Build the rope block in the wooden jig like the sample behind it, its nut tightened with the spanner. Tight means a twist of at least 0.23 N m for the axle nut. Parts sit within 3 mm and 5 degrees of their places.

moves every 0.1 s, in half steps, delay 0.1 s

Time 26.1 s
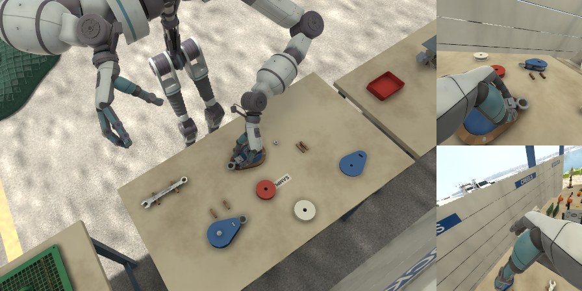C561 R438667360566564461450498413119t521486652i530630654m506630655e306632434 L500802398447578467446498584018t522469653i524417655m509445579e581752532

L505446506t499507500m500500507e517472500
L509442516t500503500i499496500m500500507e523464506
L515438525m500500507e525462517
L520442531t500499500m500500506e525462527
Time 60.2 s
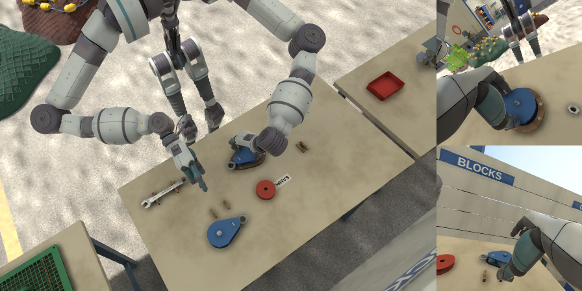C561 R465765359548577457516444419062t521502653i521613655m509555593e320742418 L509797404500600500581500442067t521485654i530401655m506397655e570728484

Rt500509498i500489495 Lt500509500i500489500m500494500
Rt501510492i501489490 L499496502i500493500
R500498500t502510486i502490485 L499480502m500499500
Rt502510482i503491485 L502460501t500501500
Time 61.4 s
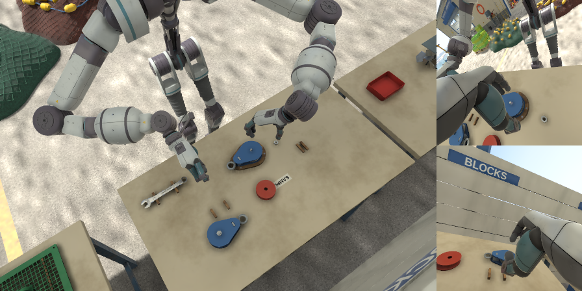C561 R470766363547579460523446419017t524531633i526583635m509555593e322743417 L529776413500600491597498477082t521493654i530390655m506391654e588720508

R584514557506472523500t500503500m500500501 L560492529484438509500e536500631
R596516565506468526500t500503500i500498500m500500501 L560492529483438510500e526496632
R601518571508466527500t500508497i501493497m500500497 L559494531483438510500e520492630
R603518573510466528500t500501500i500501500m499500500 L559492531483438510500e514484625
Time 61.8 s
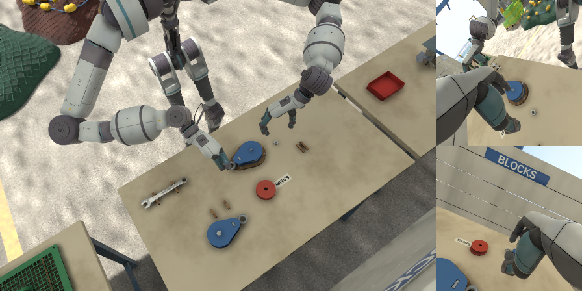C561 R489770376538588473549456425013t524534633i526580635m509554593e337748409 L542774419501598479597504524082t521493654i530390655m506391654e596720536

R603522573509466530500m500500501 L559496531483438510500
R604516571507466529500t500498502 L559492528482438509500
R603520573510466528500e631500461 L557496529483438510500
R603520570510466528500e633492465 L557494529483440510500
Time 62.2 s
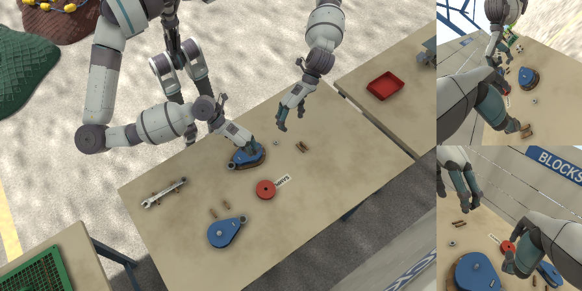C561 R511775393523596487574474438013t524535633i526581635m509554593e362751400 L555772425506595470575516564082t521493654i530390655m506391654e598716561

R596524565508468524500e627494477 L559494531483442515500
R587532561507472522500e614498488 L557496529479444520500
R564538544506480516500 L550496527481452521500
R543538529505486511500 L543494522482458519500
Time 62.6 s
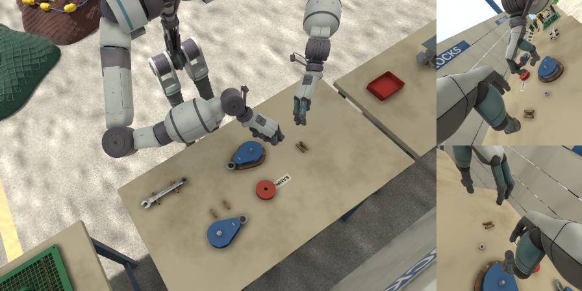C561 R531782407506600496589492456013t524535634i526582635m509554593e390750394 L568770431509592461540532586082t521493654i530390655m506391654e596711581

R529544522505490506500 L541498521483462518500
R522544515503492502500 L538498519484464516500e484508545
R517544511502494501500 L538496519486464517500e484506538
R515542510502496501500 L538496519486464517500e485506533
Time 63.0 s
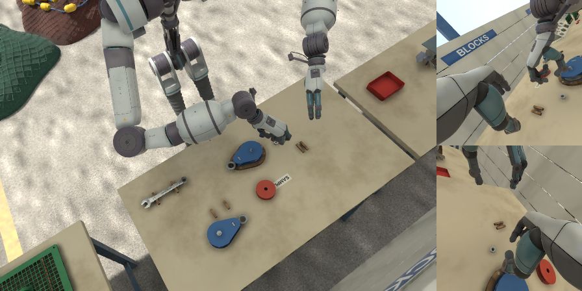C561 R537791412502600499593498463013t524535634i526582635m509554593e399753396 L576769435509588453510546588082t521493654i530390655m506391654e593711592

R513534509502498501500 L541496521486462517500e486506531
R507532507502498501500 L541500521485460519500e488506528
R507520504502498501500 L544496520482458519500e489506524
R504508501 L551490525480452523500
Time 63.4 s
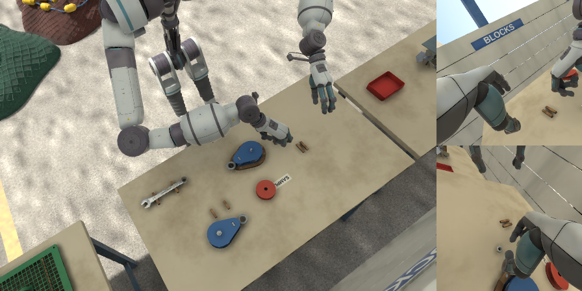C561 R539798413500600500594500465013t524535634i526582635m509554593e401756398 L585768439510584447478554581082t521493654i530390655m506391654e590712599

L555496530479448524500
L551494528480450523500
L545496523484456520500
L533498515488466514500
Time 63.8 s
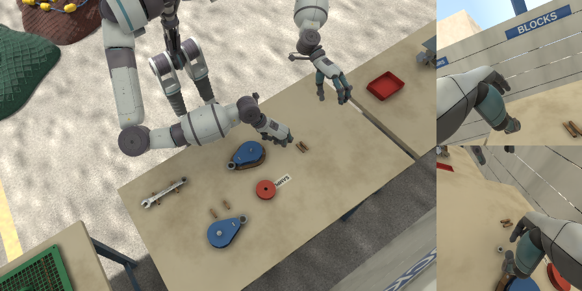C561 R539799414500600500594500465013t524535634i526582635m509554593e402756398 L596765445516578440443557559082t521493654i530390655m506391654e587713604

L520500509494478508500
L509502504498488503500
hold
L500502500500500500500
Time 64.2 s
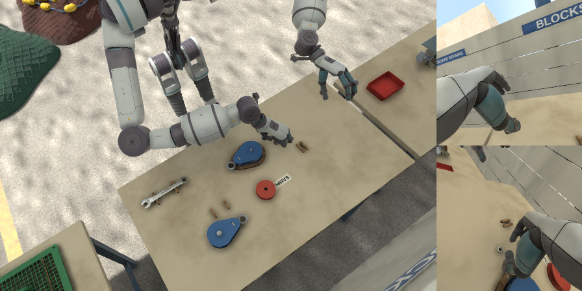C561 R539799413500600500594500465013t524535634i526582635m509554593e402756398 L600765446520576438432556547082t521493654i530390655m506391654e586716604

hold
hold
R504510505
R508522510
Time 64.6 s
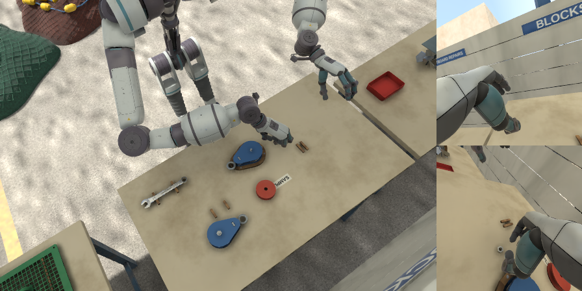C561 R539799413500600500594500465013t524535634i526582635m509554593e402756398 L600765446520576438432556548082t521493654i530390655m506391654e586716604

R509530511
R509528508497498501500
R505524506
R502520504
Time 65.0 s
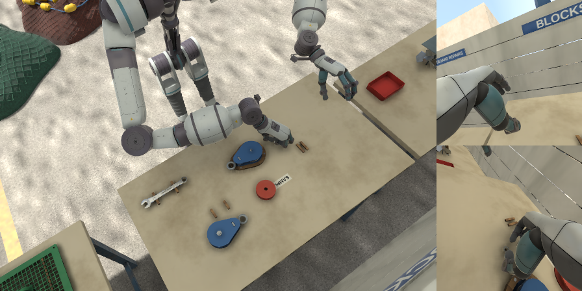C561 R541805416500600499594500466013t524535634i526582635m509554593e404759400 L600765446520576439432556548082t521493654i530390655m506391654e586716604

R499512502
hold
hold
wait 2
R500504500
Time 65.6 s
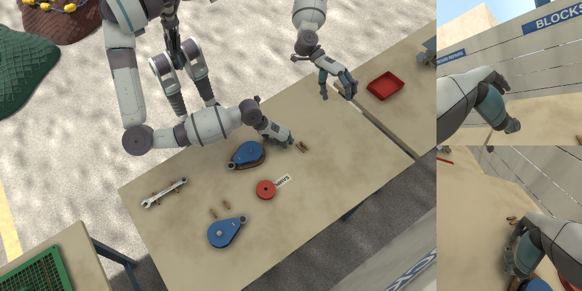C561 R541808416500600499594500466013t524535634i526582635m509554593e404760401 L600765446520576439432556548082t521493654i530390655m506391654e586716604

R500508500
R500510500501500498500
R500508500
R501508498
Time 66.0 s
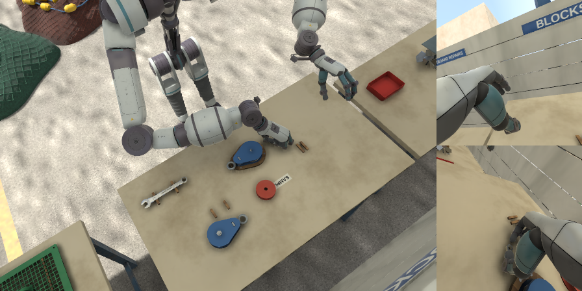C561 R541809416500600500594500466013t524535634i526582635m509554593e403761402 L600765446520576439432556548082t521493654i530390655m506391654e586716604

R500500500
hold
hold
Ri500501501
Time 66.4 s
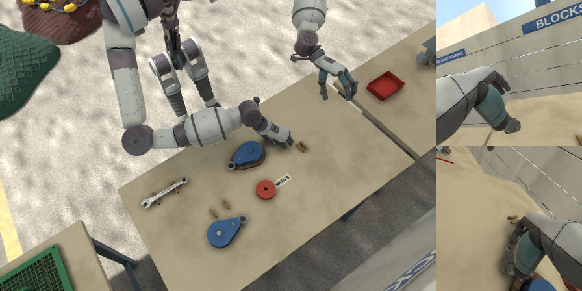C561 R541809416501600500594499466013t524535633i526581635m509554593e403761402 L600765446520576439432556548082t521493654i530390655m506391654e586716604

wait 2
R501496498502502501500t500503500i500498501
R501492498t500505499i500495500
Rt500504500
Rt500503500i501494500
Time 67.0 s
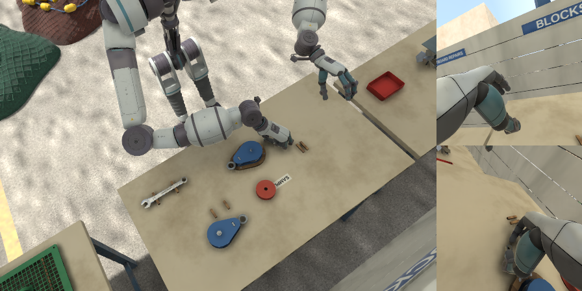C561 R541808416500600501594500465010t524537633i526580636m509554593e403761402 L600765446520576439432556548082t521493654i530390655m506391654e586716604

Ri501495500
Ri501495500
Rt500503500i501496500
Rt500504500i500497500
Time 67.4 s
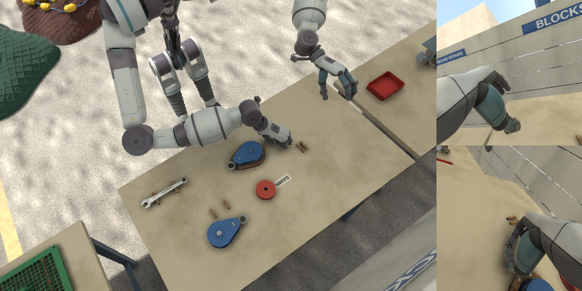C561 R541808416500600500594500465003t524540633i527573636m509554593e403760402 L600765446520576438432556548082t521493654i530390655m506391654e586716604

Rt500500499i500499499
R500500500t500503498i500496498m500500498
Rt501507496i501492496m500499496
Rt501510495i502491495
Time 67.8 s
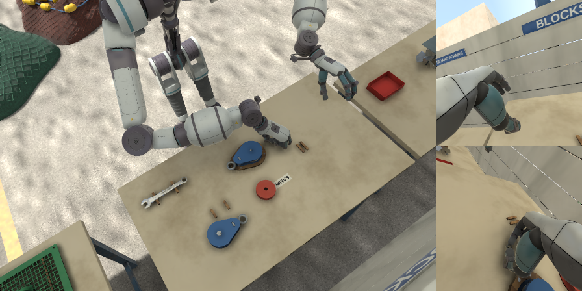C561 R541808416500600500594500465003t524540633i527572636m509554593e403760402 L600765446520576439432556548082t521493654i530390655m506391654e586716604

Rm500500496
Rt501511495i502490495m500500496
Rm500500496
R500492500m500500496
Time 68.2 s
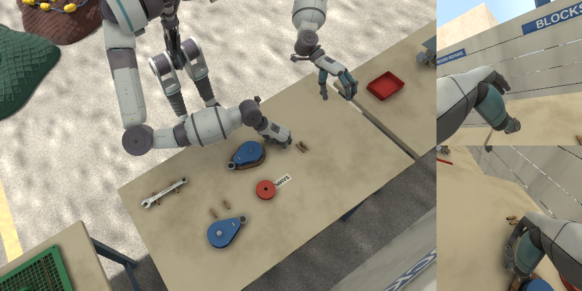C561 R541808416500600500594500465002t524540633i528572636m509554587e403760402 L600765446520576438432556548082t521493654i530390655m506391654e586716604

R498480499
R493466496m500500496
R486456493
R469446486m500500496
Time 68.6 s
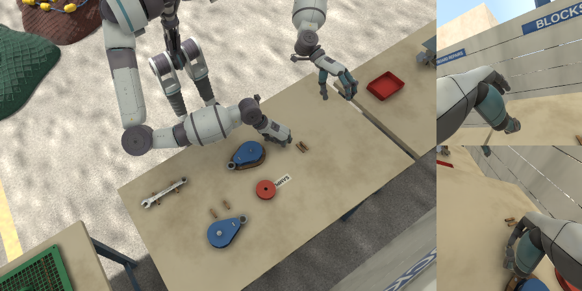C561 R541804415500600500594500465002t524541633i527572636m509554583e403759401 L600765446520576438432556548082t521493654i530390655m506391654e586716604

R448444477
R420464460499500502500m500501498e423466474
R404490452e400468480
R408504454
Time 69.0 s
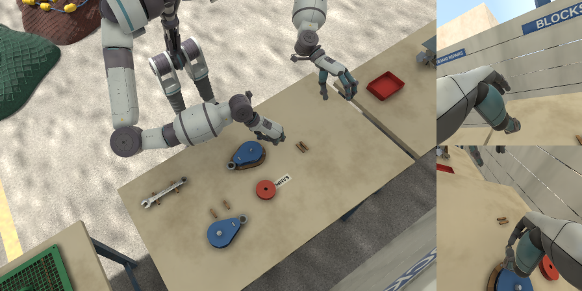C561 R530793410500600499594500465002t524541633i527572636m509554579e393753396 L600765446520576438432556548082t521493654i530390655m506391654e586716604

R424504463
R448502474
R468502483
R484502492
